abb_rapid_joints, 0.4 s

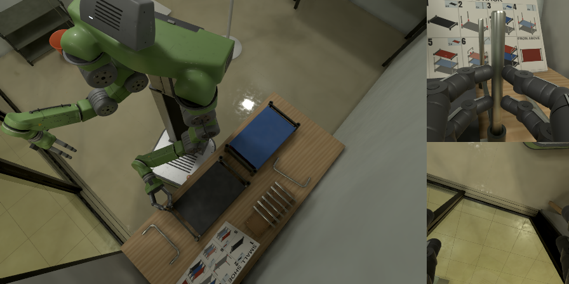R joints 33 -38 95 60 108 161 -15, 370 -388 239, 0 0 -100, 0 100 0, 126, tips 18 -74 147, 18 74 147, -18 74 147, -18 -74 147. L joints -51 -11 19 63 -33 -136 -109, 411 168 117, 55 84 -1, 84 -55 -1, 6, tips 18 10 146, 18 -12 146, -18 -12 146, -18 11 146. Torso joints 711. Base. Camera 437 383 1303, -33 -11 -94, -39 92 3
T_ROB_R: MoveAbsJ [33.2,-37.6,94.9,60.1,108.5,161.0,-14.7], vmax, fine, tool0;
T_ROB_R: g_MoveTo 126.1;
T_ROB_R: Set_thumb [18.4,-73.8,146.7];
T_ROB_R: Set_index [18.4,73.6,146.7];
T_ROB_R: Set_middle [-18.4,73.6,146.7];
T_ROB_R: Set_ring [-18.4,-73.6,146.7];
T_ROB_L: MoveAbsJ [-51.2,-10.7,19.3,62.6,-32.7,-136.0,-109.4], vmax, fine, tool0;
T_ROB_L: g_MoveTo 6.2;
T_ROB_L: Set_thumb [18.4,10.3,146.0];
T_ROB_L: Set_index [18.4,-11.8,145.8];
T_ROB_L: Set_middle [-18.4,-11.5,145.7];
T_ROB_L: Set_ring [-18.4,10.6,145.6];
Set_torso [711.2];
Set_base [0.0,0.0,0.0];

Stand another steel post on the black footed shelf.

T_ROB_L: MoveAbsJ [-51.1,-9.9,18.6,61.3,-32.6,-135.6,-108.5], vmax, fine, tool0;
T_ROB_L: g_MoveTo 8.4;
T_ROB_L: Set_thumb [18.4,11.4,146.0];
T_ROB_L: Set_index [18.4,-12.9,145.9];
T_ROB_L: Set_middle [-18.4,-12.6,145.7];
T_ROB_L: Set_ring [-18.4,11.7,145.6];
